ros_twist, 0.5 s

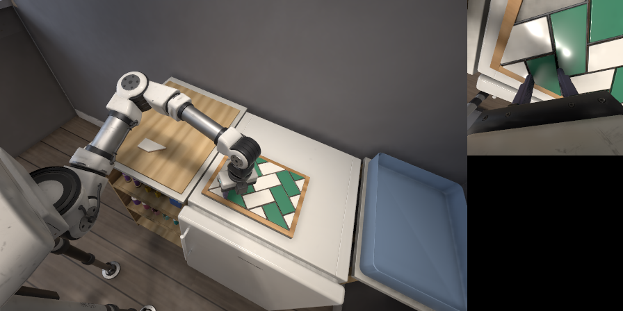R 611 -229 883, 0 0 -100, 87 -50 0, 47. Base. Camera 302 -382 1537, 52 31 -80, 65 -75 13

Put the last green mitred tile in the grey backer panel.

twist: {linear: {x: 0.000, y: 0.000, z: 0.000}, angular: {x: 0.00, y: 0.00, z: 0.00}}
gripper: {position: 0.063}
cmd_vel: {linear: {x: 0.000, y: 0.000}, angular: {z: 0.000}}
